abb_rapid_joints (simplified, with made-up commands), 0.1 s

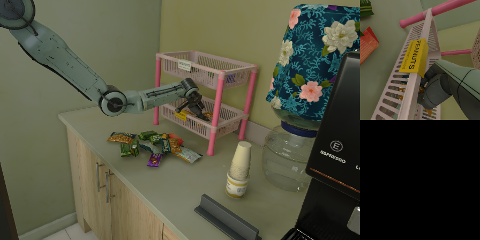R joints 25 36 64 29 -59 -97, 806 -258 113, 46 -44 -77, 63 77 -7, 2, tips 20 40 147, 22 69 149, 8 54 76, -14 52 68. Torso joints 751. Base. Camera -292 -818 632, 77 49 -40, 56 -82 8
MoveAbsJ [25.1,36.0,63.8,29.1,-59.2,-96.7], v10, fine, tool0;
g_MoveTo 1.9;
Set_thumb [20.1,40.4,147.4];
Set_index [21.7,69.1,148.9];
Set_middle [8.2,53.8,76.2];
Set_ring [-13.7,51.5,67.7];
Set_torso [751.4];
Set_base [0.0,0.0,0.0];

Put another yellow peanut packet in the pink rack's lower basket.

MoveAbsJ [25.1,35.9,63.9,29.1,-59.2,-96.7], v10, fine, tool0;
g_MoveTo 0.0;
Set_thumb [20.2,45.6,146.1];
Set_index [22.4,63.6,147.2];
Set_middle [8.1,53.9,76.2];
Set_ring [-13.6,51.2,67.7];
